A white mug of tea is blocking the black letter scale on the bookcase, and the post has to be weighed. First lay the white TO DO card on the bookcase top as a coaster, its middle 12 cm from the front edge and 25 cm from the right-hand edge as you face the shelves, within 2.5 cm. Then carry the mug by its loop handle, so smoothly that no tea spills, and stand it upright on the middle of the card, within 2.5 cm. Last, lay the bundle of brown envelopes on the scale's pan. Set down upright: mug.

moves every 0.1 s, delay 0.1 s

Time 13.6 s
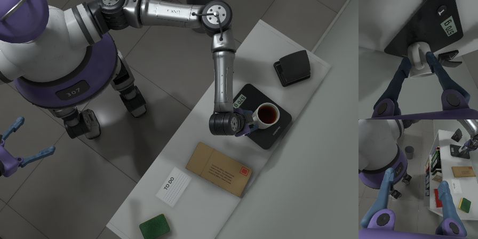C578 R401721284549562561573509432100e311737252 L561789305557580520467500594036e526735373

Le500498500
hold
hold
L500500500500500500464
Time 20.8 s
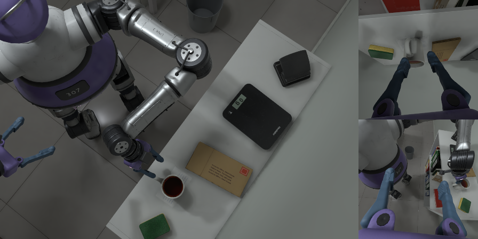C578 R401721284549562561573509432100e311737252 L478779265543584467545511589042e510726341

L538503514493499516500
L539509504493500516500
L541512495492500516500
L541515490492500516500
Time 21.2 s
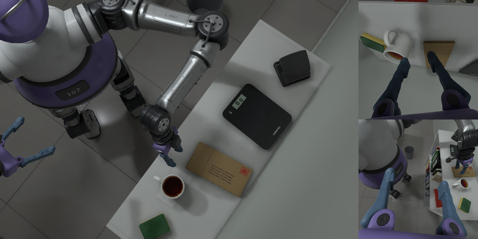C578 R401721284549562561573509432100e311737252 L495780272522588457539532586042e524733364

L541517488492500516503
L541517487492500516500
L541517487492500516500
L537519489493500514500
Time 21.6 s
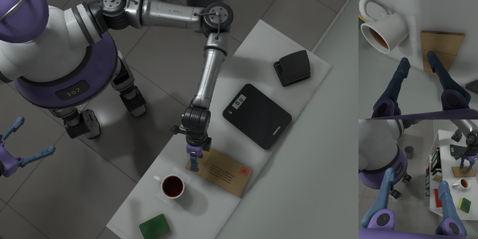C578 R401721284549562561573509432100e311737252 L515788266498584446527553580045e528744376

L531520491494500511500
L518520494496500507500
L507521497498500503500
L502517499
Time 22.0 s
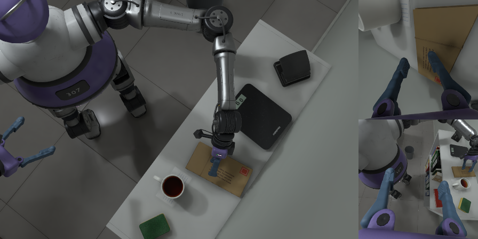C578 R401721284549562561573509432100e311737252 L526796263486579440519562576045e528749376

L500512500
L500506500
hold
hold
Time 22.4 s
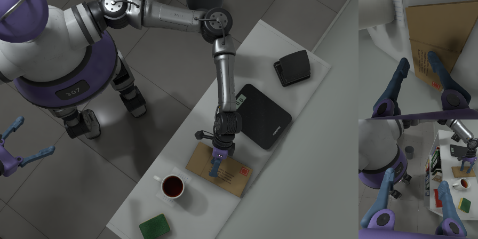C578 R401721284549562561573509432100e311737252 L527800263485578439518563576044e527751376

L495504503
L489504506e501497508
L479504512e502494512
L470504516
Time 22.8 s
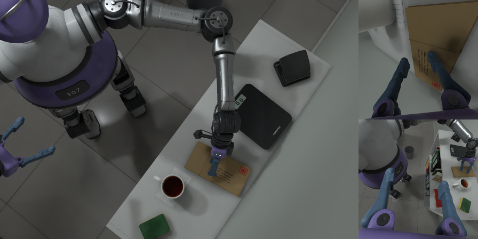C578 R401721284549562561573509432100e311737252 L525800264486578439519563576044e528750377

L466504519
L464504520
L463504521
L463504521501500501500
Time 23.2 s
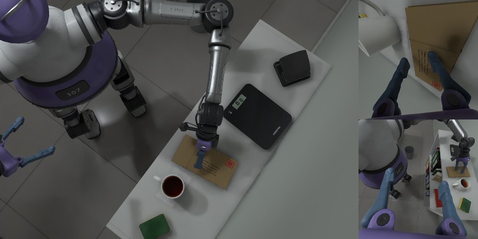C578 R401721284549562561573509432100e311737252 L512800271486578439519563575044e528749384

L465504520
L468504518
L475504514
L483504510
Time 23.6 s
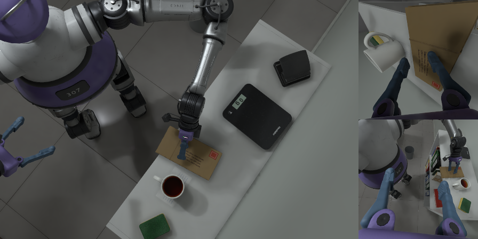C578 R401721284549562561573509432100e311737252 L496800280486578439519563575044e529749390

L491504505
hold
hold
L497500502499500501500
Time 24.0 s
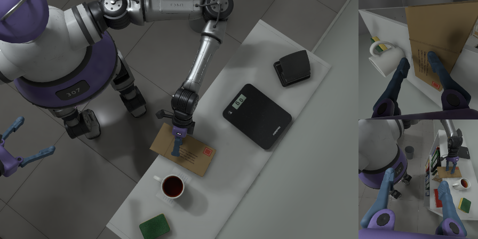C578 R401721284549562561573509432100e311737252 L494800281486578439518563576044e529749390

L497497503497499501500
L498493508493498502500
L497491516490498503500
L495493529487498503500
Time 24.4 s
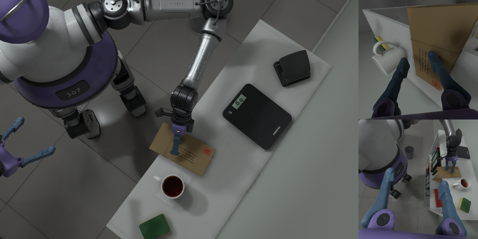C578 R401721284549562561573509432100e311737252 L493799283486574435516567572045e528749394

L493496538485499503500
L492498539483501504500
L492498534483502505500
L493499531484503504500
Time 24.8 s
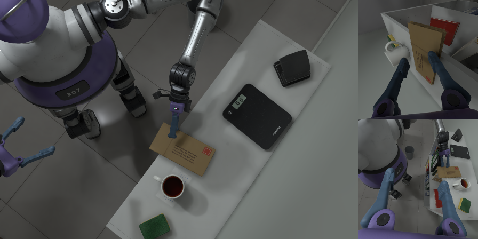C578 R401721284549562561573509432100e311737252 L490797298483557420512582556045e524749417

L494500527485504504500
L496506518488504503500
L497513509491504502500
L498517504493503502500
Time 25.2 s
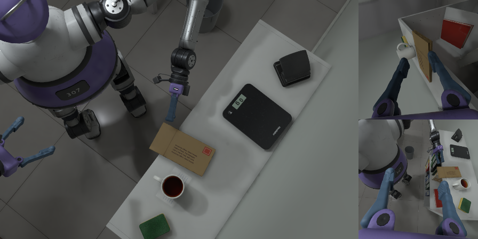C578 R401721284549562561573509432100e311737252 L488797309477537410509593536045e516747432

L497518504494503502500
L496517499496503502500e506505488
L494516490498503501500
L493514482499503500500
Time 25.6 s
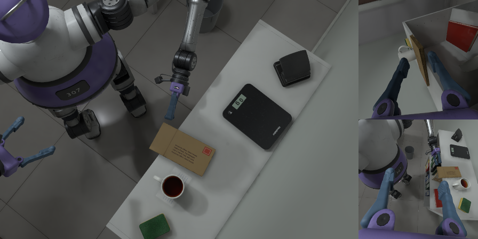C578 R401721284549562561573509432100e311737252 L487804310471527408508596526045e516753431

L492509478
L492504477501502500500e513491463
Re501501499 L493501482e508498476
L495500489501501500500
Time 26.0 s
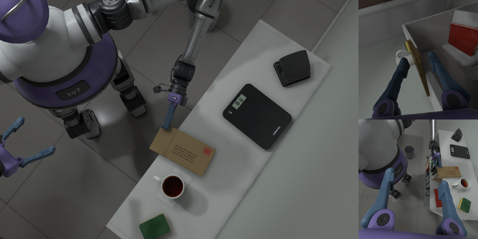C578 R401722284549562561573509432100e311737252 L483808301468527409509596525045e525748413

L498500495
hold
L500500500
hold
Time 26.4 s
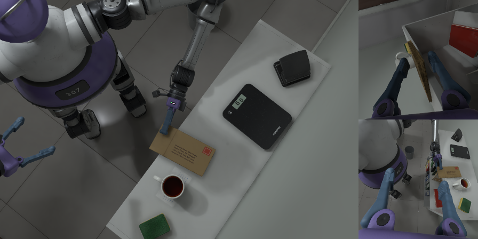C578 R401722284549562561573509432100e311737252 L482808298467527410509596526045e526748409

L500500501500500500463
hold
hold
hold
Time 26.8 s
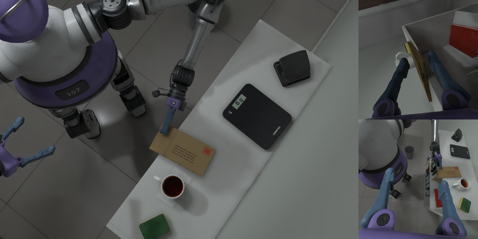C578 R401721284549562561573509432100e311737252 L482808298467527410509596526045e526748409

hold
L500501500
hold
L500497500500500500494
